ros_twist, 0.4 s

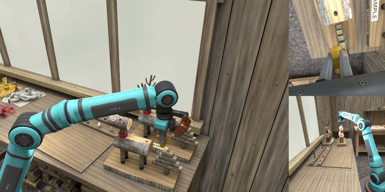R 552 -612 246, 0 0 -100, 98 18 0, 12. Base. Camera -168 -979 930, 73 47 -50, 55 -84 1

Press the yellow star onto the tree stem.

twist: {linear: {x: 0.019, y: -0.019, z: -0.014}, angular: {x: 0.00, y: 0.00, z: 0.01}}
gripper: {position: 0.000}
cmd_vel: {linear: {x: 0.000, y: 0.000}, angular: {z: 0.000}}
